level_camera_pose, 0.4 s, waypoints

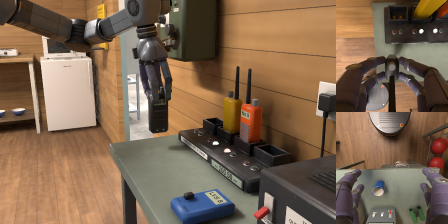R -586 82 454, 0 100 0, 93 0 37, 151, tips 22 -87 176, 22 87 176, -22 87 176, -22 -87 176. L -31 196 959, 15 99 5, 32 0 -95, 29, tips 22 24 175, 22 -25 175, -22 -24 175, -22 25 175. Camera 364, 0 25 97, 100 1 0
R353520364500600500593500537151t500500500i500500500m500500500r500500500 L492549490515599505532500405029t500500500i500500500m500500500r500500500

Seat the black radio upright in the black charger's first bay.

R354521364 L499538490512599511572499430015t500476490i500535484m500535484r500466485
